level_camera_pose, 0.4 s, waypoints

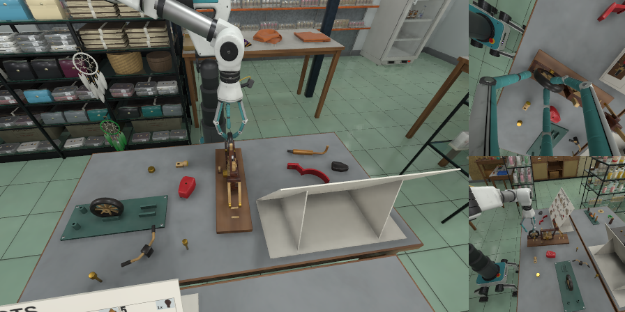R -15 467 600, -1 100 0, 11 0 -99, 38, tips 0 -46 200, 13 8 201, -14 7 201. Base. Camera 1411, 0 69 72, 100 0 0
R496617400499600500511500401038t500500500i500500500m500500500 B500500500

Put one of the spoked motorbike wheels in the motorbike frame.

R496625400499600500511500401022t500501499i476498492m524498492
